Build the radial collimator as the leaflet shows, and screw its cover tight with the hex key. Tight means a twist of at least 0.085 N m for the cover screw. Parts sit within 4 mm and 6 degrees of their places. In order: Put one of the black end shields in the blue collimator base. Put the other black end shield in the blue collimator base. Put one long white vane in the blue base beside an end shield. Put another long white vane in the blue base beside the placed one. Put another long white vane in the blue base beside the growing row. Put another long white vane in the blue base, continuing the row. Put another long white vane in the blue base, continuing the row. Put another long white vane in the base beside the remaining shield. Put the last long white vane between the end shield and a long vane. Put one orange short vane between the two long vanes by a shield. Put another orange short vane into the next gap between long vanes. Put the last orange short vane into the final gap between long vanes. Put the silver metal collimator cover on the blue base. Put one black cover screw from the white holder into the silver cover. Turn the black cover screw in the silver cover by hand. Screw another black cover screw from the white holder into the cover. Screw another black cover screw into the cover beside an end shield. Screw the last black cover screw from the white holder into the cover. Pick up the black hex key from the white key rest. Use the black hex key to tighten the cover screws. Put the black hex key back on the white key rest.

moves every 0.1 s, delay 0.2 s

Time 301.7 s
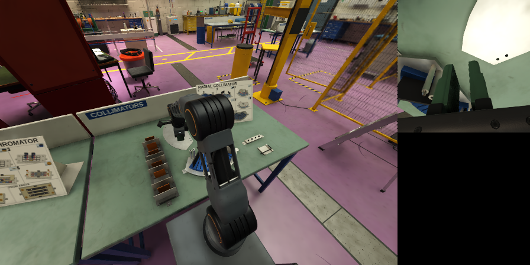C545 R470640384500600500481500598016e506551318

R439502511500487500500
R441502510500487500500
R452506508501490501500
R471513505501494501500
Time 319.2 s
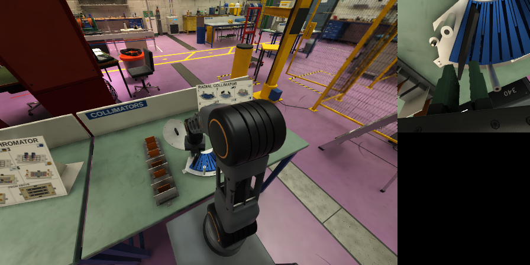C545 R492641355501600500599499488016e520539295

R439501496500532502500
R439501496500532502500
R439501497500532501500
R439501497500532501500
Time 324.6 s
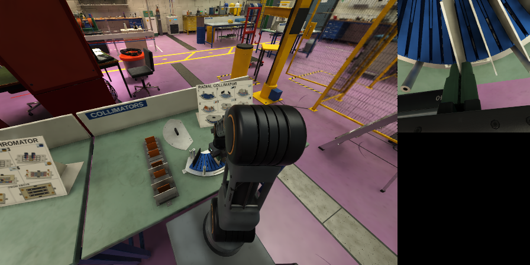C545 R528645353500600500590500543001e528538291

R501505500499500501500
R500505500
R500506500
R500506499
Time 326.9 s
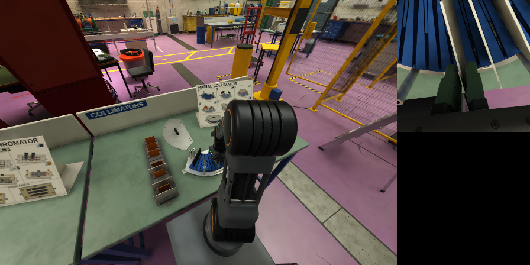C545 R529651353499600499590501543007e528539296

R500484500
R495477500500503500509
R485478498500509500500
R470484496500516500500
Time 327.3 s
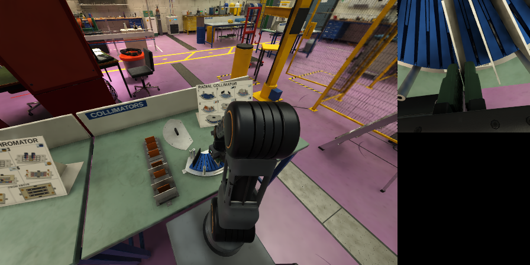C545 R528646353499600499590501543007e528538291

R455492493500524500500
R444498491500529500500
R440501490500531501500
R440501490500532501500
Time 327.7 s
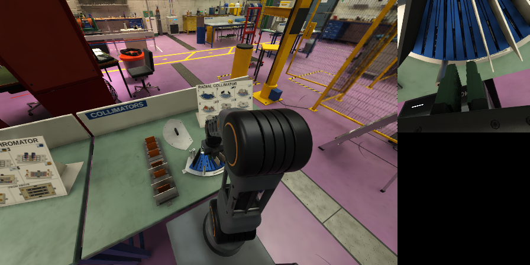C545 R513641351500600500599500515016e526537287

R440501490500532501500
R439501490500532501500
R439500490500533501500
R440500490500533501500
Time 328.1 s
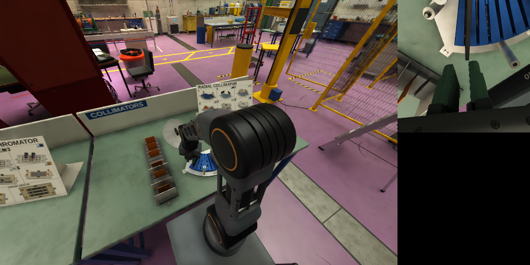C545 R487641346501600500595499468016e520538291

R439501490500532501500
R440502490500531502500
R443502490500531502500
R453505492500526501500
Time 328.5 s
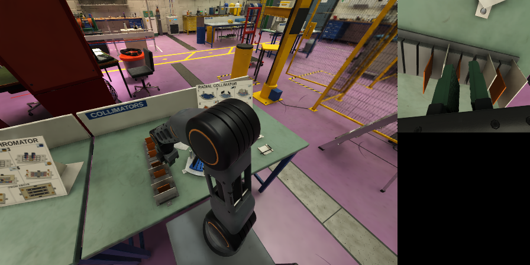C545 R461641341501600500569500428016e509541296

R471512496500515501500
R487515498500507501500
R496509500
hold
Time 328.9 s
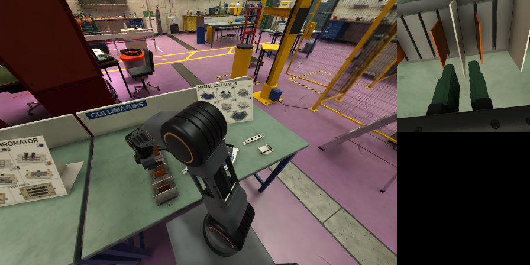C545 R445644338500600500544500410016e500544299

R500500500
hold
R500503500
R500509501499500500500
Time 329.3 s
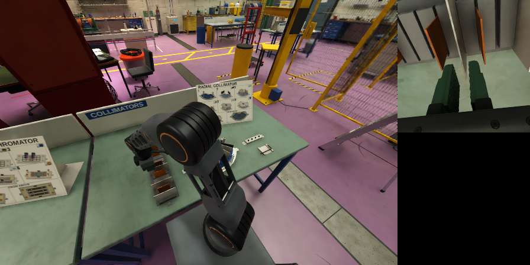C545 R444646338500600500543500410016e500545299

R501514501
R500515500
R500512499500500500484
R500506500
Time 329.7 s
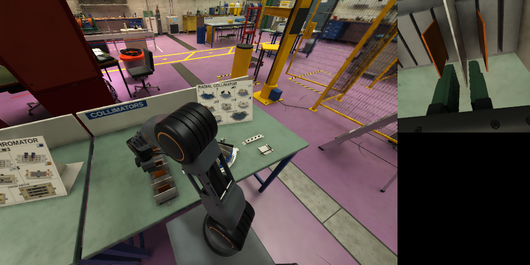C545 R444651338500600499543499410016e497546301

hold
hold
hold
hold
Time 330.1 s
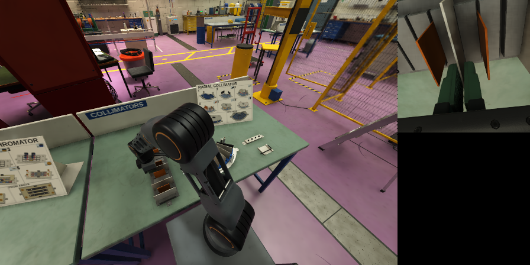C545 R444652338500600500543500410001e496547302

R500493500
R500480500
R500466500
R500454500
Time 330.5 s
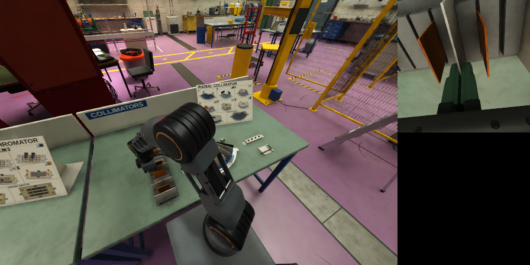C545 R444648338500600500543500410001e498546300

R508454501500496499500
R524464504500488499500
R540478506500480500500
R551489508500474500500
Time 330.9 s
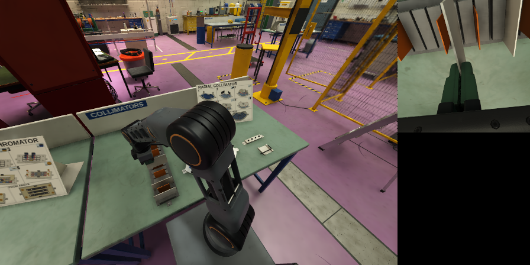C545 R449630339500600500550500413001e508541294

R557494509500471499500
R559496509500471499500
R560497508500471499500
R560497508500470499500
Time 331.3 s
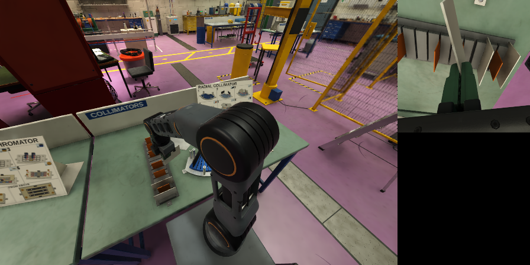C545 R472627343499600500580500440001e521537286

R559497509500470499500
R560497509500470499500
R560497509500470498500
R558497509501470498500
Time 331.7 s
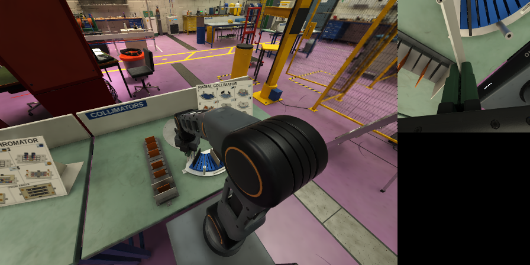C545 R498625347499600499598501481001e528537278

R550504507501474499500
R534518504500483499500
R518531503500492499500
R507537502500497499500
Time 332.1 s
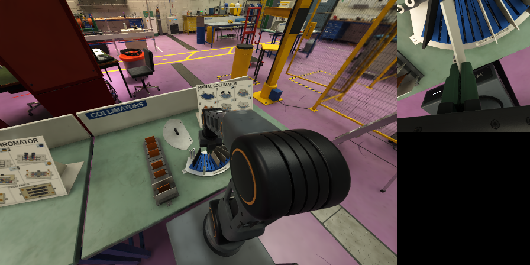C545 R518628350499600500599501517001e528537277

R501536500
R500531500
R500522500
R500510500
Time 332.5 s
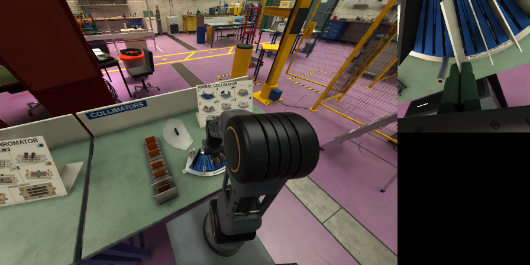C545 R520643350500600500598500520001e527537287

hold
hold
R500501500
R501503500
R501505500499500500500
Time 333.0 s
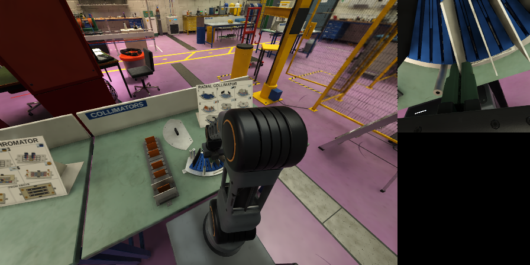C545 R520645350500600500598500520001e527537289

R500505500
R500505500
R500505500
R500506500
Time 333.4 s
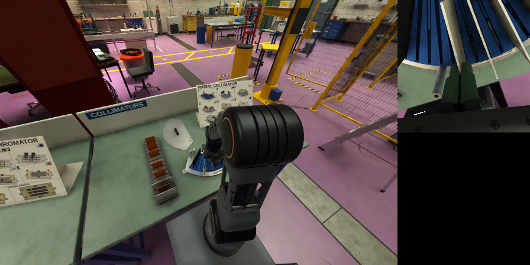C545 R520647350500600499598500520001e526538291

R500505500
R500505500
R500505500
R500504500
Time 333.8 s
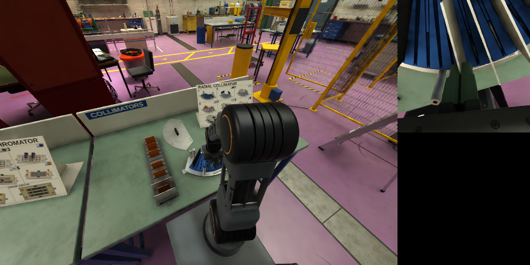C545 R520650350500600499598500520001e526538294

R500502500
hold
hold
R500500500
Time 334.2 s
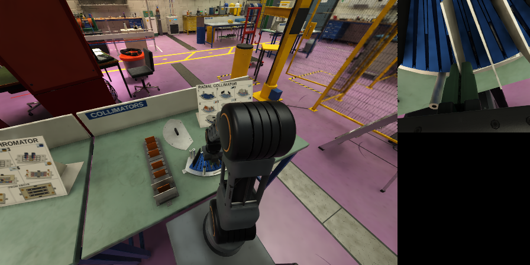C545 R520651350500600499598500520001e526538294

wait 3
R500500500500500500510
R500500500500500500508
hold
hold
R500497500
R500487500
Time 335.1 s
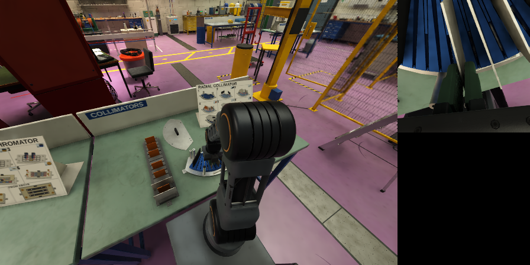C545 R520651350500600499598500520007e526538294

R497478499500501500509
R488477495500506500500
R476482490500514500500
R461490483500523500500
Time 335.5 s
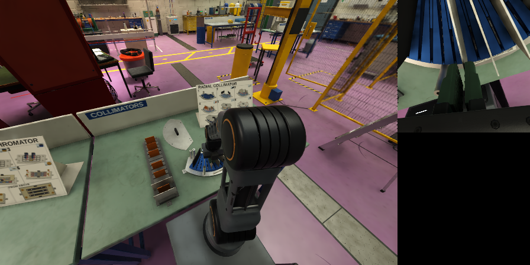C545 R518643349500600499599500516007e526537287

R449497477500529501500
R444501475500531501500
R444501475500532501500
R444500474500532501500
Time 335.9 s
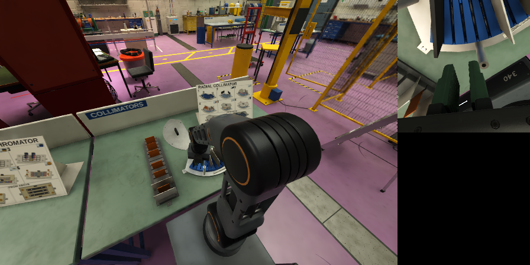C545 R498641340500600500597500477016e526537282

R443500474500532501500
R443501475500532501500
R444501475500532501500
R446501475499531502500
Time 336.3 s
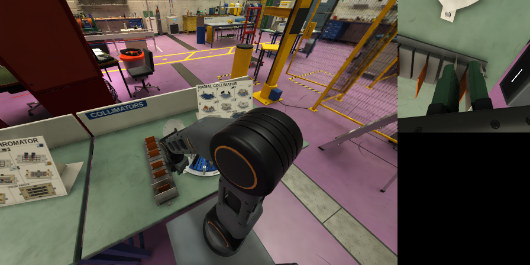C545 R474641329501600500575500434016e521537285

R452504478499527502500
R468511486500518501500
R484515493500509501500
R495510498
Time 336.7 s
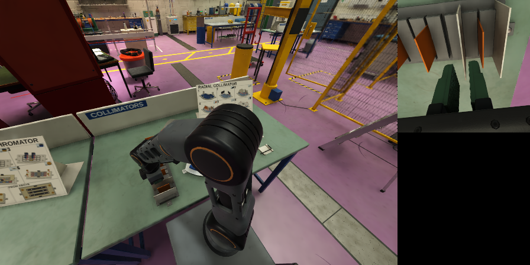C545 R455643320501600500545500411016e512539288

hold
hold
hold
R500507500499500500500
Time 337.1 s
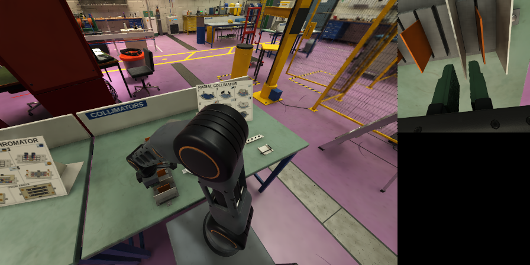C545 R454645319500600500543500410016e509540289

R500514501
R500516501
R500514500500500500484
R501508499
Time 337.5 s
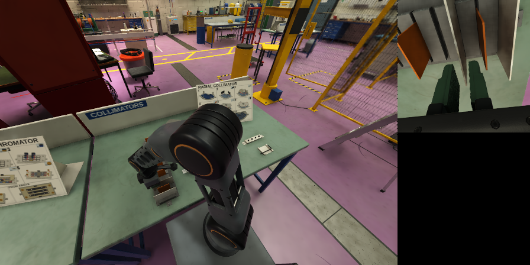C545 R454650320500600499543499410016e506541291

hold
hold
R500500500
hold
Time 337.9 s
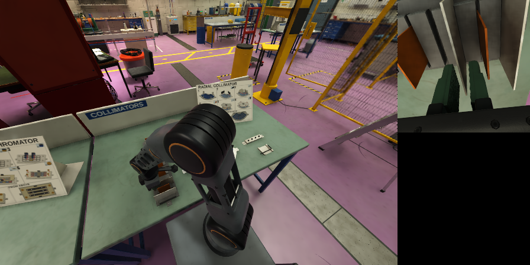C545 R454652320500600499543500410008e505541292

R500498500
R500486500
R500472500
R500459500
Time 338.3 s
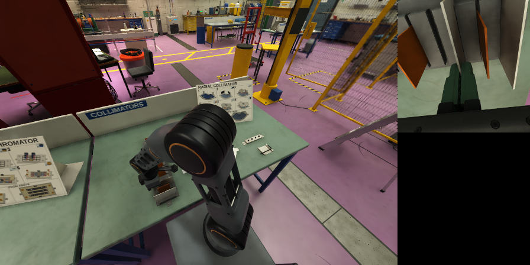C545 R454650319500600499543499410001e507540291

R502452502500499499500
R515459508500492499500
R531471516500484500500
R544484523500477500500
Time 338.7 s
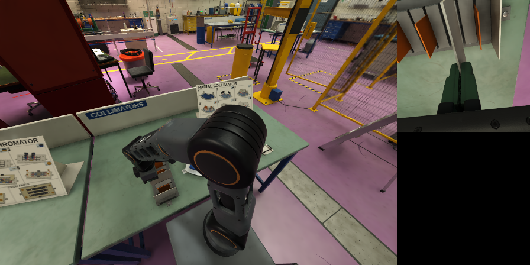C545 R456632321500600500548500412001e518537285

R551492527500472499500
R554495528500471499500
R556496528501470499500
R556496528501470499500
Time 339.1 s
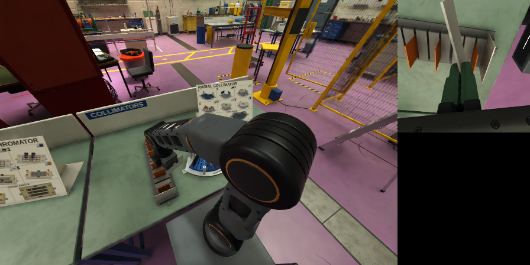C545 R476626332499600499577500436001e528537278

R555496528500470499500
R555496528500471498500
R551499526501472498500
R536512519501480499500
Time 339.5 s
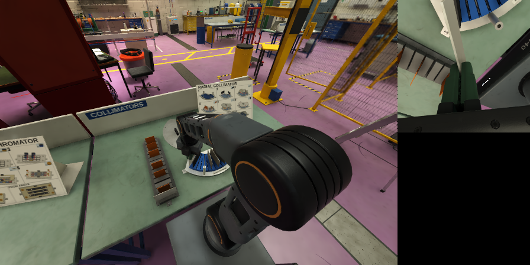C545 R500624344499600499597500475001e530537275

R520526511500489499500
R507535505500495499500
R501537501
R498533500
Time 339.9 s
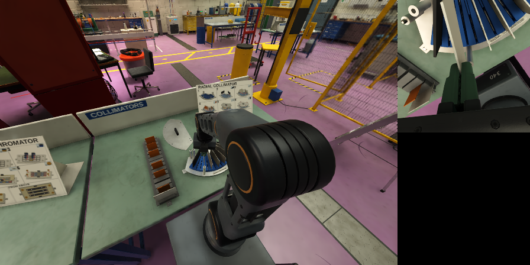C545 R510634350500600499600500495001e527537282

R498527500
R499515500
R500505500
hold
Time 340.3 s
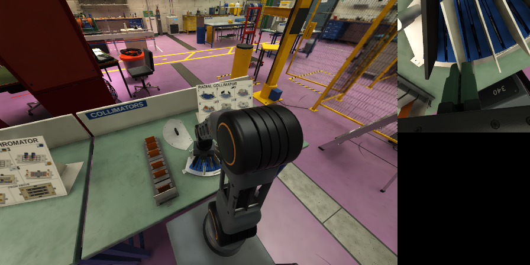C545 R509645350500600500600500495001e525537290

hold
hold
R502501500
R504502500
R504503499
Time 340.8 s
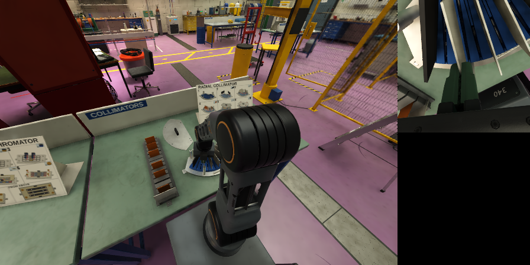C545 R509645350500600500600500495001e525537290

R503504499
R501504500
R500505500
R500505500
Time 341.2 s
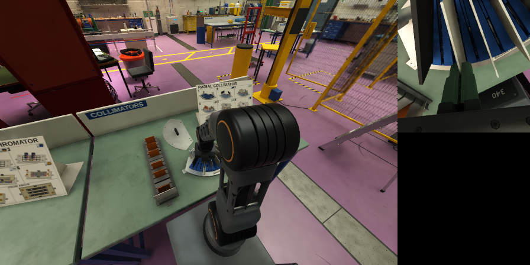C545 R511647350500600500600500495001e525538291

R500505500
R500505500
R500505500
R500505500
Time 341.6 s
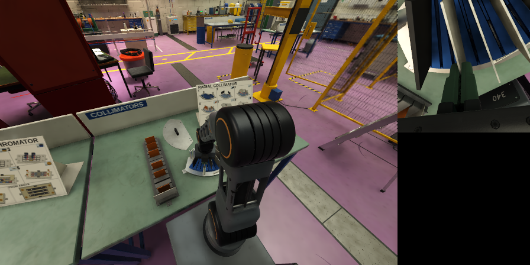C545 R511649350500600500600500495001e524538293

R500504500
R500503500
hold
hold
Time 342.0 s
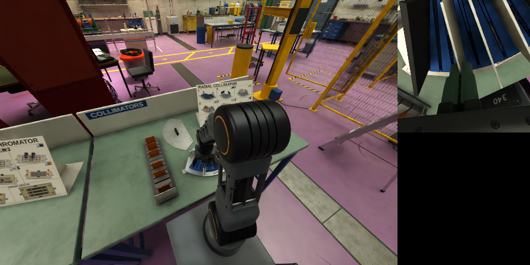C545 R511651350500600500600500495001e524538294

R500500500
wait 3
R500500500500500500510
R500500500500500500508
hold
hold
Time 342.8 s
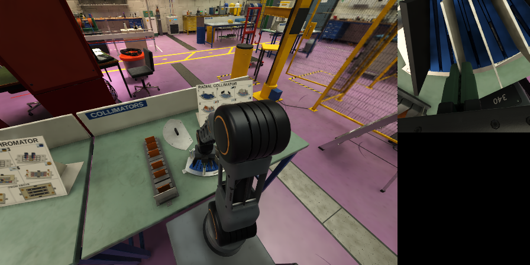C545 R511651350500600500600500495001e524538294

hold
hold
R500496500
R500487500
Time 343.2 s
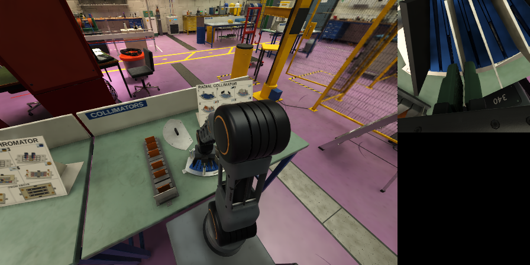C545 R511651350500600500600500495007e524538294

R498479498500501500509
R491477493500505500500
R481481486500511500500
R468490476500518500500
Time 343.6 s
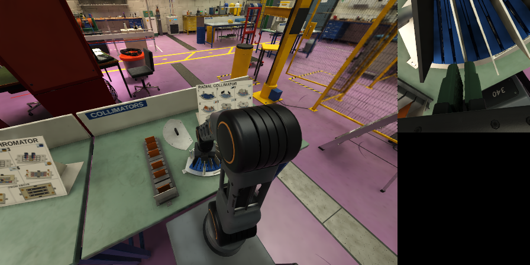C545 R509643348500600500600500492007e525537287

R459497467500523501500
R455500463500526501500
R454500463499527501500
R453500464499527501500
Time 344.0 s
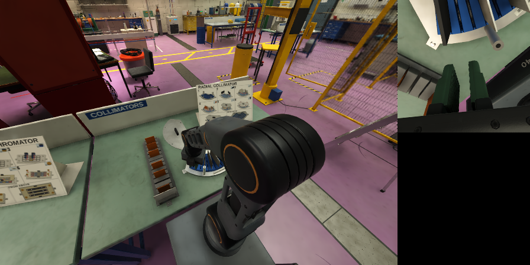C545 R493640335501600500592500461016e527537280

R453501463499527501500
R454501462500527501500
R454500463500526501500
R456501465499525501500
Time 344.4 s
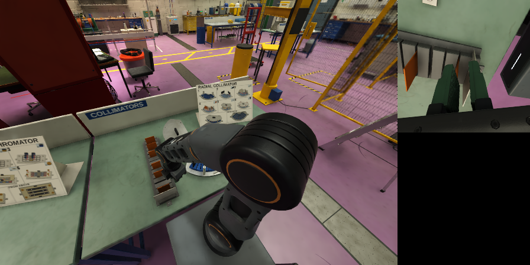C545 R473640319501600501569500428016e526537280

R463504471499522501500
R476511481499514501500
R488514491499506501500
R496509497
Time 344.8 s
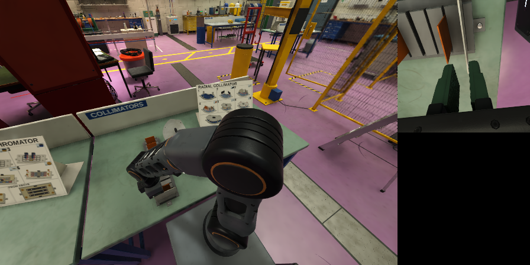C545 R458642307501600500544500410016e518537283

hold
hold
hold
R500508500
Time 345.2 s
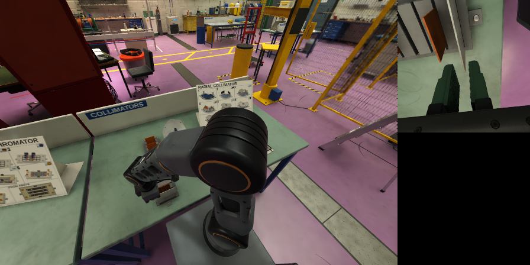C545 R457645306500600500543500410016e516538284

R501515500
R500516501
R500513500500500500484
R501508500
